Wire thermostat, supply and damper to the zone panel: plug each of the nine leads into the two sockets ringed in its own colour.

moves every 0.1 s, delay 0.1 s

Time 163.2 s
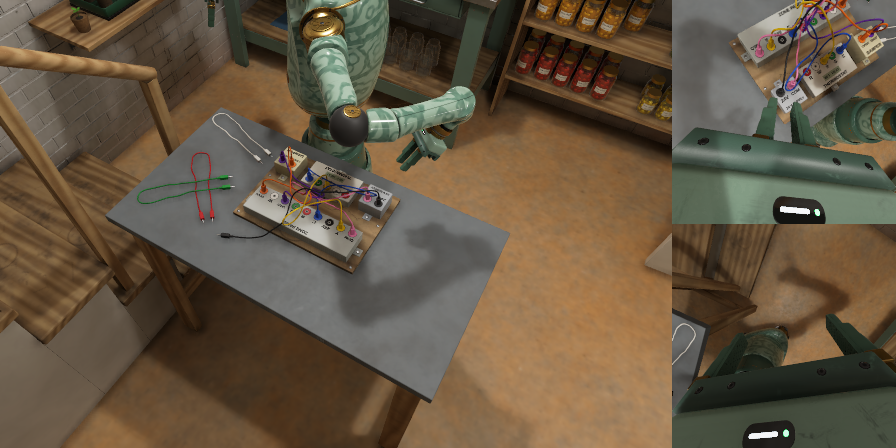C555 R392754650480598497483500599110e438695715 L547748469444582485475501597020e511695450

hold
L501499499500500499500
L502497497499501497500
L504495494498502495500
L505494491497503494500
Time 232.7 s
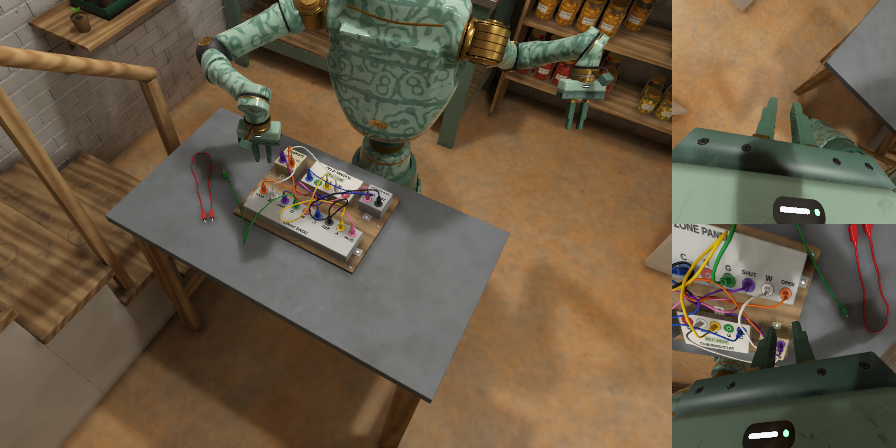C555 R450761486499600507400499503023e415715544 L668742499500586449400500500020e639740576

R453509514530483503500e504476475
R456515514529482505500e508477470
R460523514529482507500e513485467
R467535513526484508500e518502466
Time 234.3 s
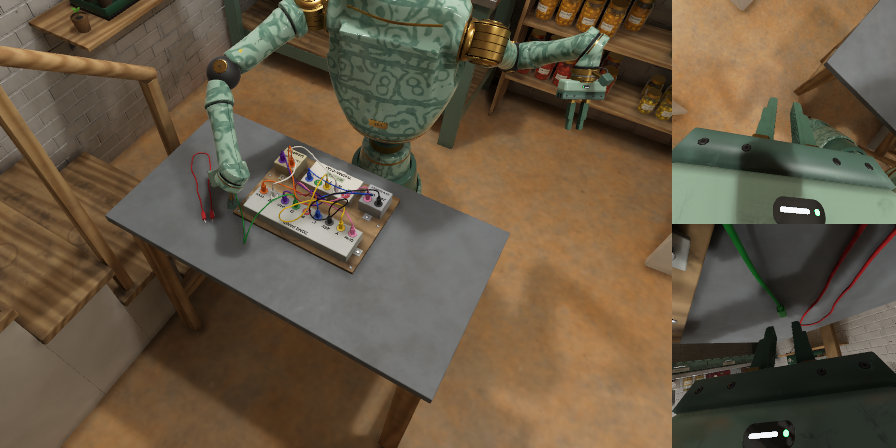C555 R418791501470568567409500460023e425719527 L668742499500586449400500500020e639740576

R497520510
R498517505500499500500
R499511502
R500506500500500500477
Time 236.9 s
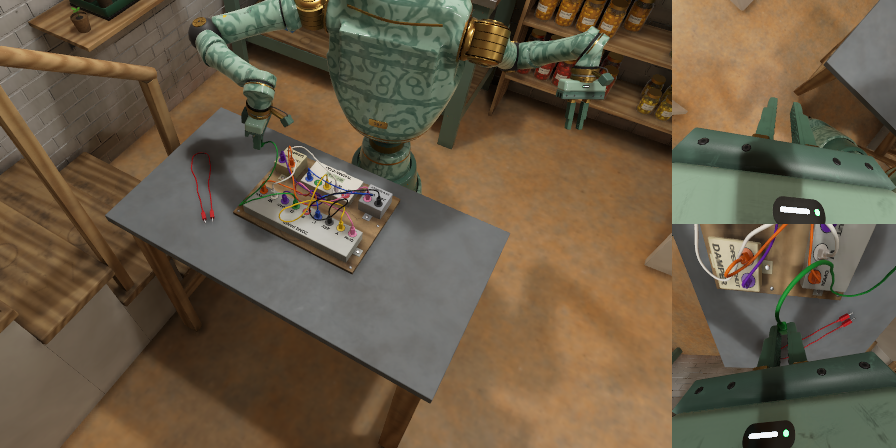C555 R452759497492600501492500400011e411709553 L668742499500586449400500500020e639740576

R543499490501471478500
R542500490504471479500
R541502491506471480500
R539505492508471481500
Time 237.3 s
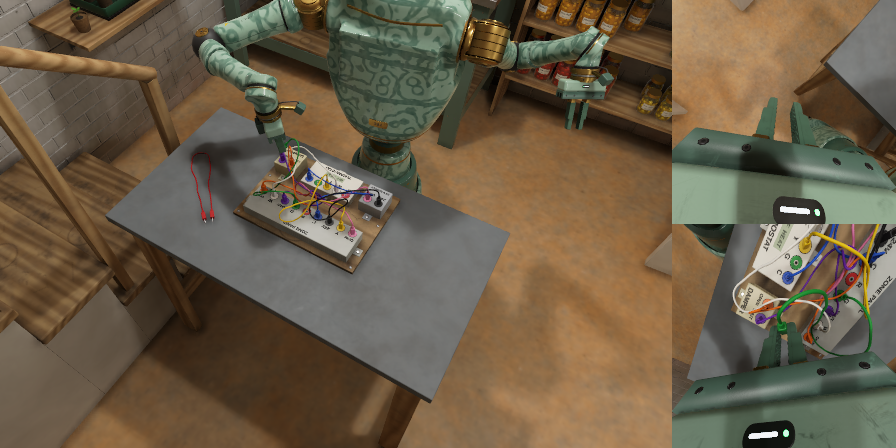C555 R469759494522597509534501406011e415715544 L668742499500586449400500500020e639740576

R536508492510471482500
R532512492512471483500
R528517493513472484500
R522529495513474487500
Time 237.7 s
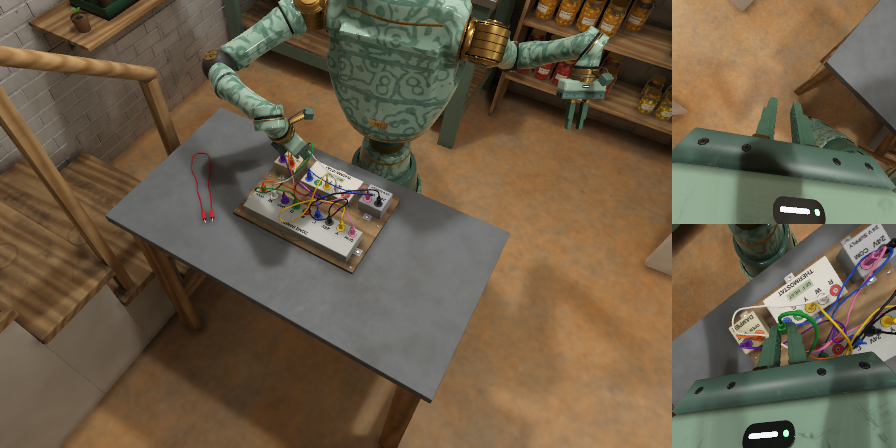C555 R484764490537585537570501429011e426722528 L668742499500586449400500500020e639740576

R516540497512478490500e536525471
R509539499507487495500e528525485
R503530500
R499517500
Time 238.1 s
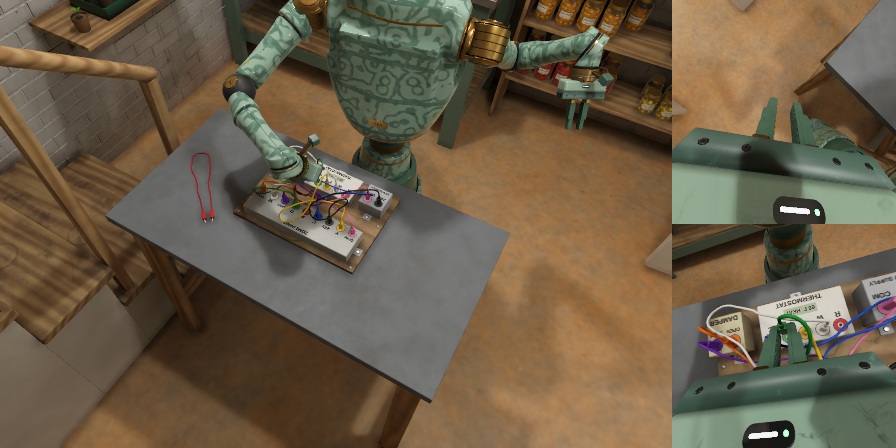C555 R490778489534573559586500450011e437731520 L668742499500586449400500500020e639740576

hold
hold
R500500501500500500500
R500500501
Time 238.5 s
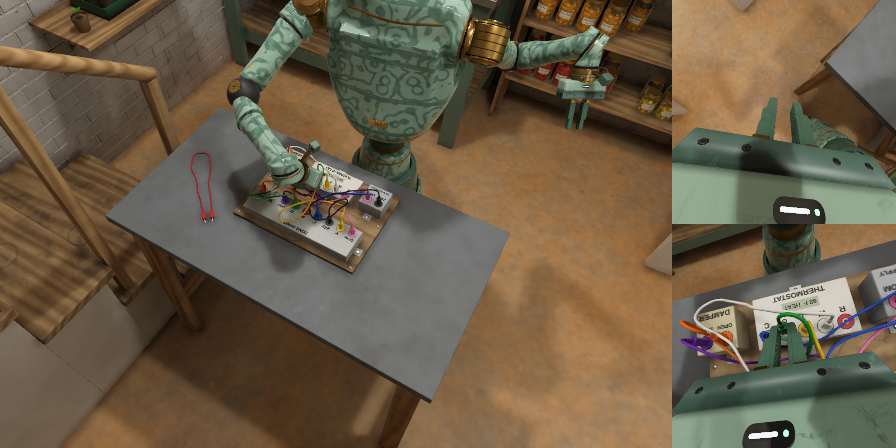C555 R490781489534574558586500449011e438732521 L668742499500586449400500500020e639740576

hold
R500500500
R500504500503500497500
R500508500506500495500
R500509501505500496500
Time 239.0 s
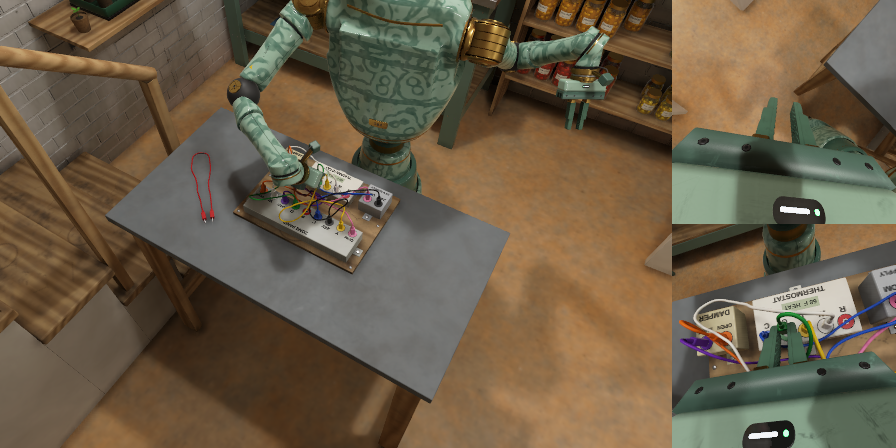C555 R490782489535573559586499450011e438732520 L668742499500586449400500500020e639740576

R500507501
R500507501
R500508500
R500514500
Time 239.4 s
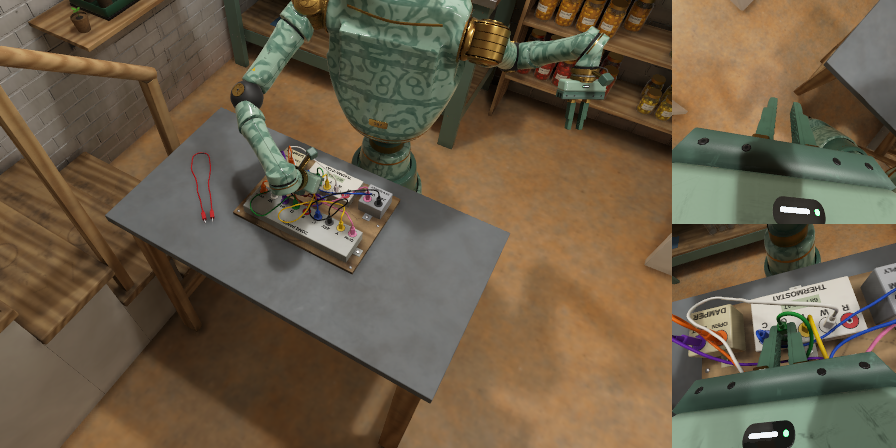C555 R490785489538569562586499449011e441734520 L668742499500586449400500500020e639740576

R501519501
R501515501
hold
R500505501
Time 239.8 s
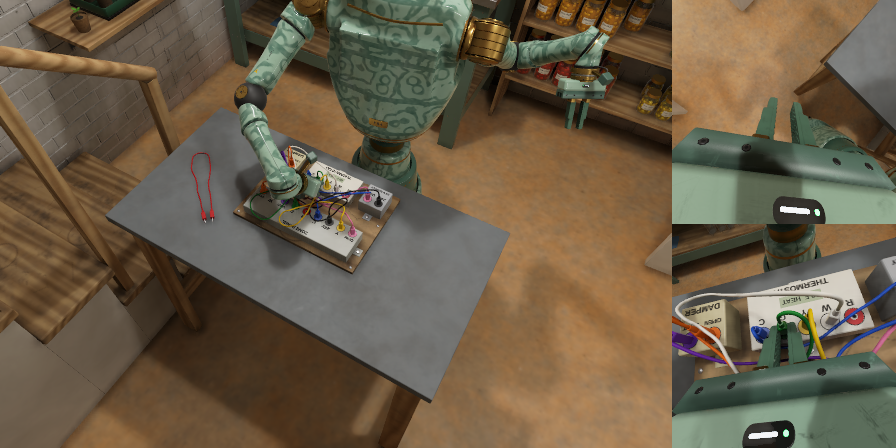C555 R490788489538568563586499450011e442735519 L668742500500586449400500500020e639740576

R500499501
R500498500
hold
hold
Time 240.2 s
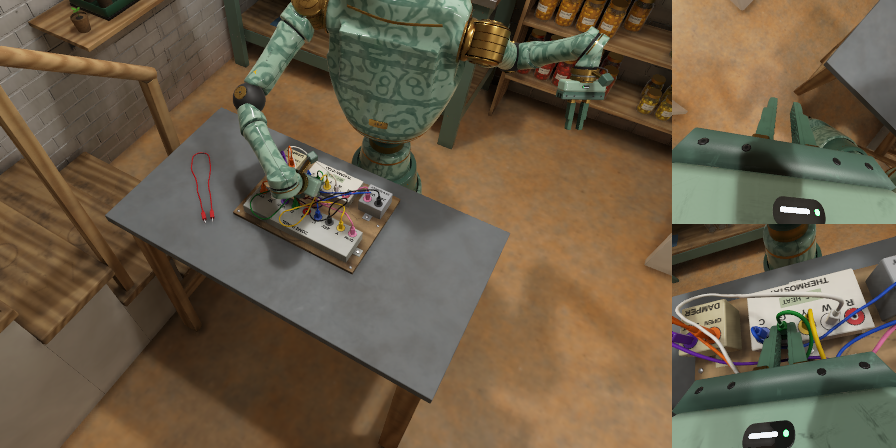C555 R490788490537569562586499450011e441736520 L668742499500586449400500500020e639740576

hold
R501498500501500500510
R501498500501500500509
hold
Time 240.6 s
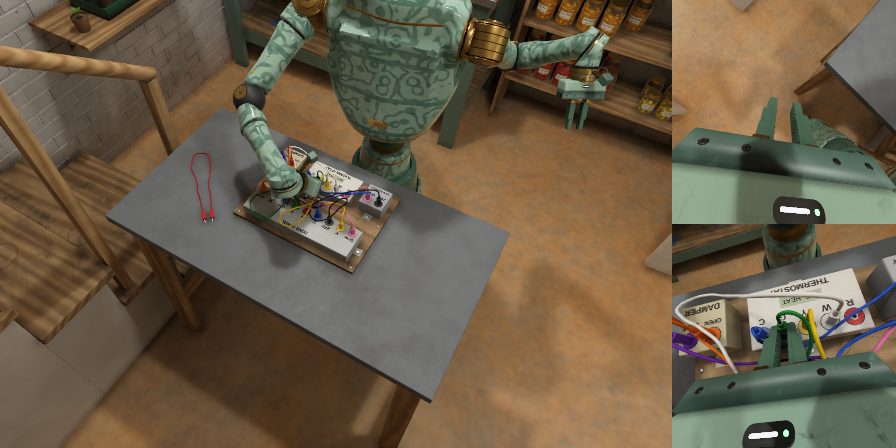C555 R490788489537569562586499450021e442735520 L668742499500586449400500500020e639740576

hold
R499499500
R496493495
R492484489
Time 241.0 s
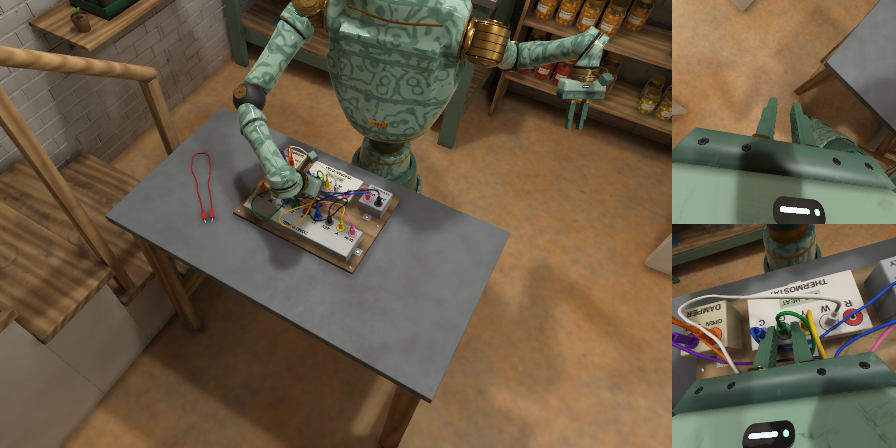C555 R489787489537569563586499450020e441734519 L668742499500586449400500500020e639740576

R489471483
R487460480
R487457480499500500500e492461483
R491470486499501500500e493464487
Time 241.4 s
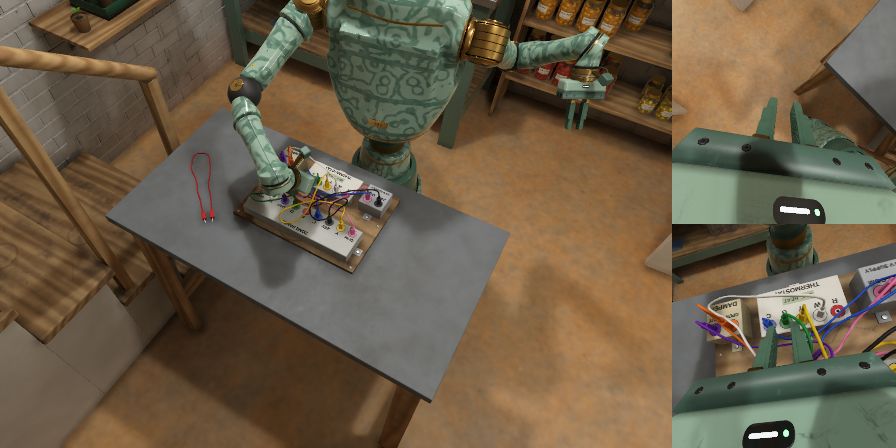C555 R484772481537569562586499450020e439722513 L668742499500586449400500500020e639740576

R496487493e496479494
hold
hold
hold
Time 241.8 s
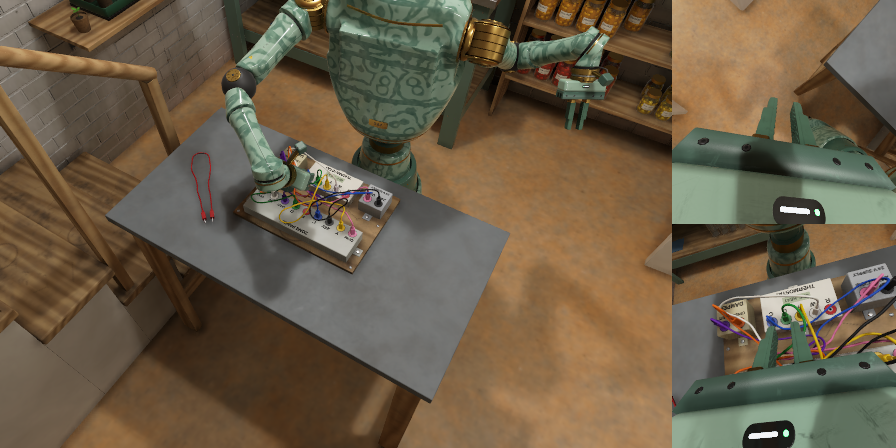C555 R484769479538569562586499449020e438717511 L668742499500586449400500500020e639740576

R498489501498500502504
R496480501494500505500
R491480500485500510500
R485485500476499515500
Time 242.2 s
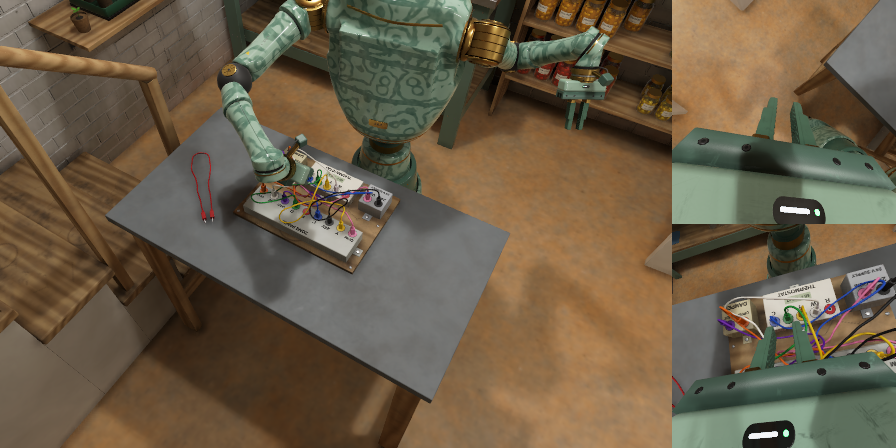C555 R482763479532578554586500449024e433712514 L668742499500586449400500500020e639740576

R479490499472498517500
R475493499471497517500
R470496498471496516500
R465498498471495516500
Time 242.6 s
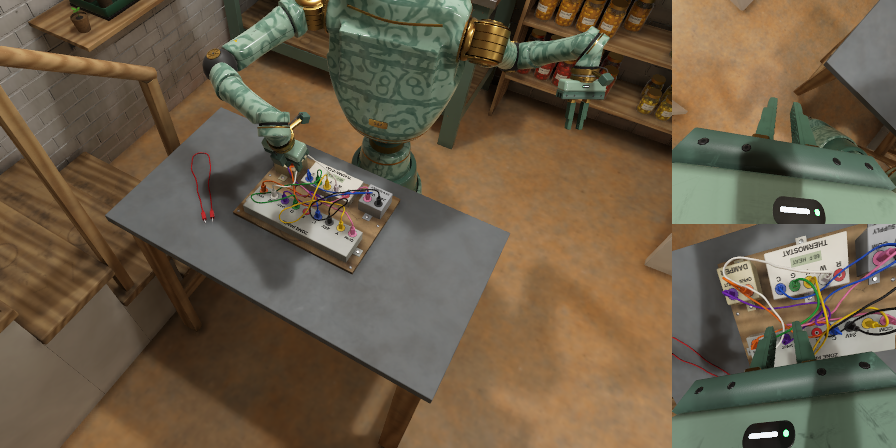C555 R471760478509598516588500453024e423711527 L668742499500586449400500500020e639740576

R460500498471494515500
R455501498471492514500
R450503497471491513500
R447504497470490513500
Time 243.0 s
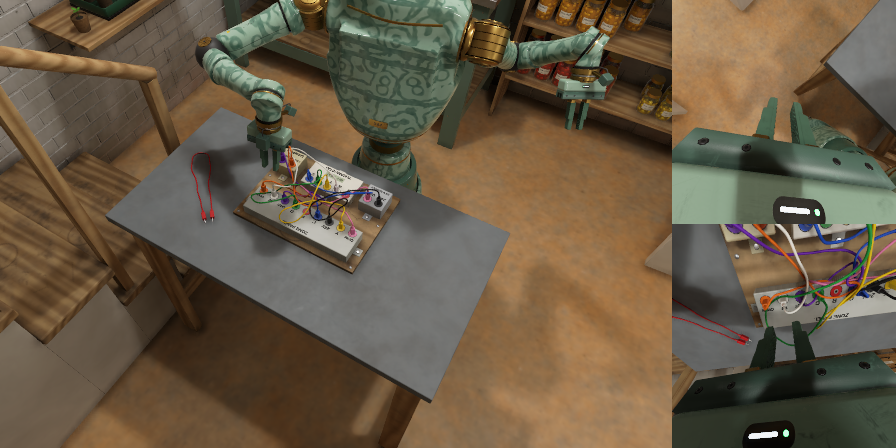C555 R453760477491596473593499463024e414716548 L668742499500586449400500500020e639740576

R443506496471489511500
R440507496472487510500
R439509496474487508500
R440512496476487506500
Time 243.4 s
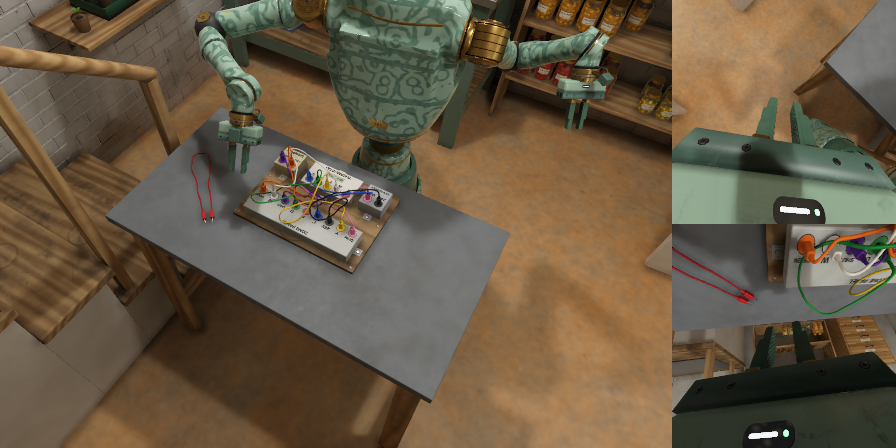C555 R432763475487579440597500478024e411713571 L668742499500586449400500500020e639740576

R445522497479488504500
R453534498483490502500
R469537500490494501500
R486532500
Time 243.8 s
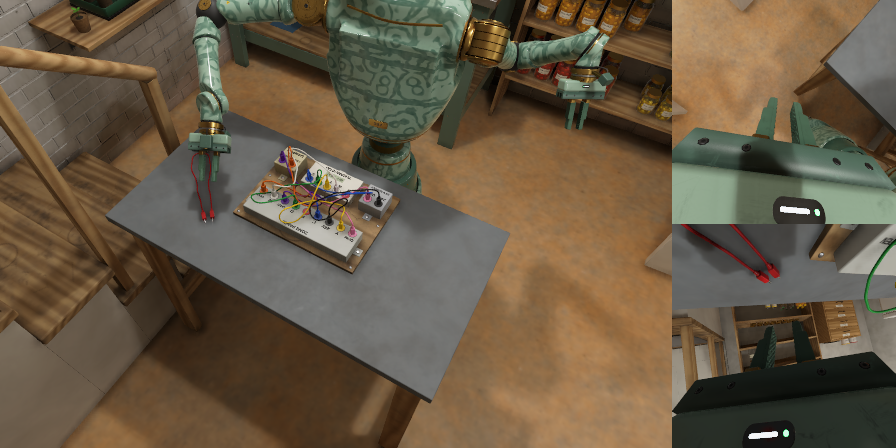C555 R411774474496559419600500494024e411708583 L668742499500586449400500500020e639740576

R496520500499500500500
hold
hold
hold
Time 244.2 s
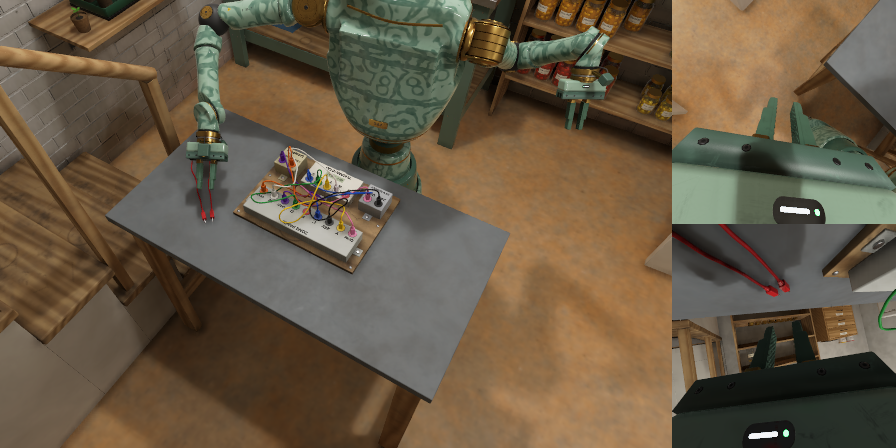C555 R409780474496557418600500495024e412713582 L668742499500586449400500500020e639740576

hold
R500500499
R499498498498500500500
R498496496496500501500
R497494494495499501500
R497492492494498501500
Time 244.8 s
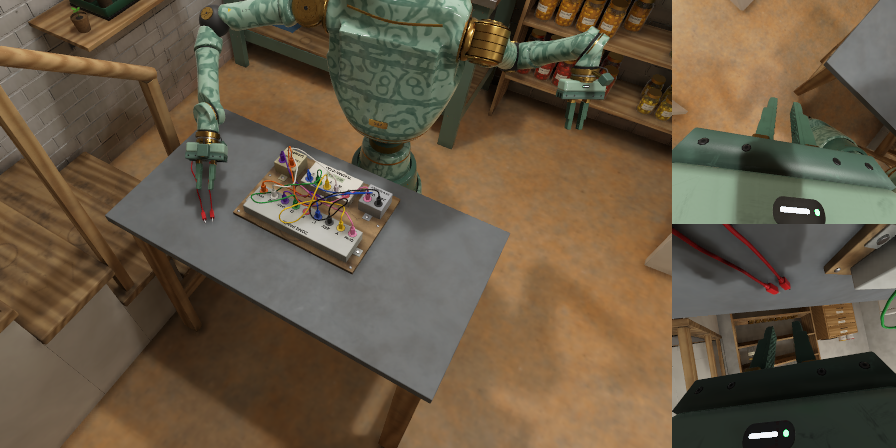C555 R409779472496554416600500495024e412715582 L668742499500586449400500500020e639740576

R498491490493497501500
R499492491492496501500
R501493492493495501500
R503497494495493501500e501505496
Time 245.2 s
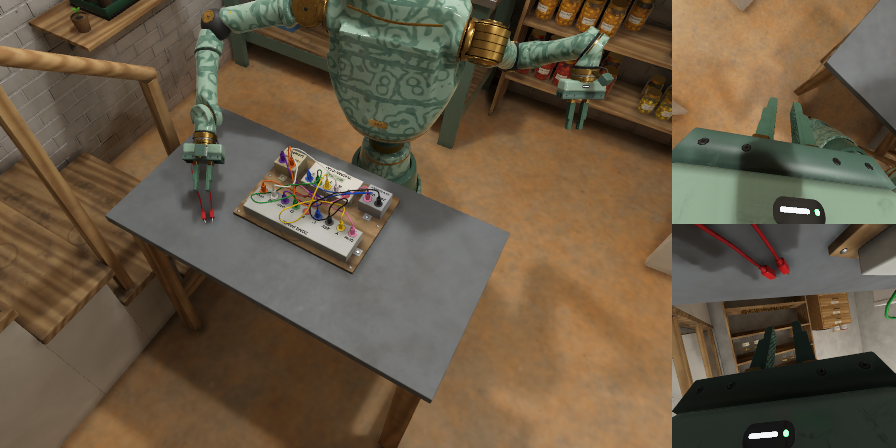C555 R408776469499547411600501499024e413717581 L668742499500586449400500500020e639740576

R505500496497492500500e502507497
R505506500500492500500e503509499
R505511503502492500500e503509499
R504514505504493500500e503509499
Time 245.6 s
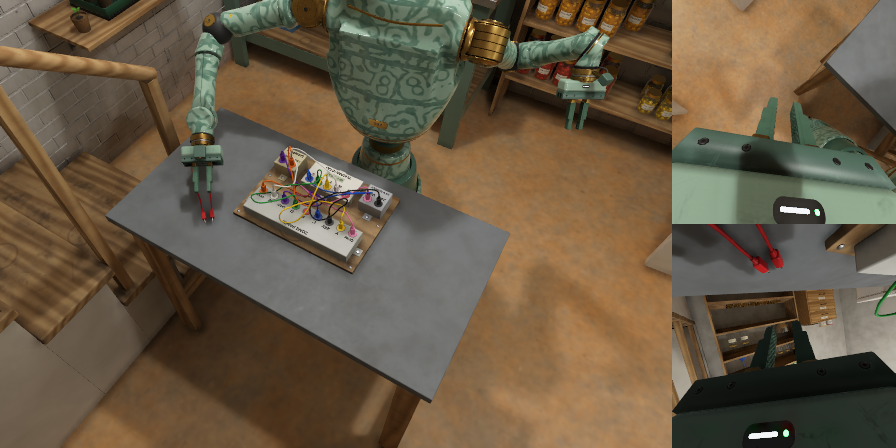C555 R410777467509543410599502511024e414721580 L668742499500586449400500500020e639740576

R502517507506494500500e503508499
R500518509508495501500e502505499
R499518510508497501500e502505500
R497516510507498501500e502505500
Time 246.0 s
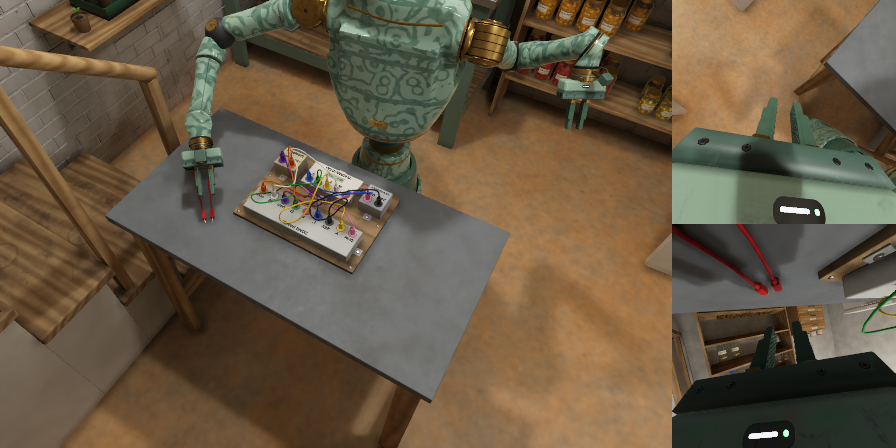C555 R410784470516551415598501519024e415724580 L668742499500586449400500500020e639740576

R497513508506499501500e502504500
R498509505504499501500e501502499
R499505503503500500500e500501499
R500501501501500500500
